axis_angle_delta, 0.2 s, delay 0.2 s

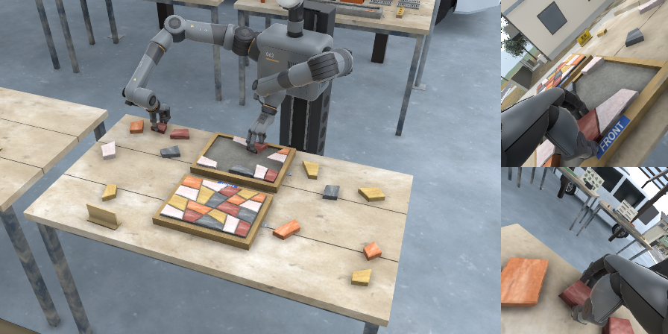R 410 -460 -5, 1 1 -100, -98 -18 -1, 43, tips 17 16 123, 26 75 124, 6 75 124, -13 40 65. L 348 -4 18, 1 0 -100, -100 6 -1, 51, tips 17 -12 124, 27 -79 125, 6 -80 125, -14 -43 56. Base. Camera 1748 786 1190, -67 -39 -63, -50 86 0

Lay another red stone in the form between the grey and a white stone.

right position: 0.0 0.1 0.2; rotation: 0.04 0.06 1.00 0.5; gripper: 2.7; thumb: 0.1 1.7 -0.3; index: -0.1 -0.8 -0.1; middle: 0.0 -0.9 -0.2; ring: 0.0 0.0 -0.4
left position: 0.0 0.0 0.0; gripper: 3.6; thumb: 0.1 -1.3 -0.1; index: 0.0 0.6 0.0; middle: 0.0 0.7 -0.1; ring: 0.0 0.0 0.0
base: 0.0 0.0 0.0
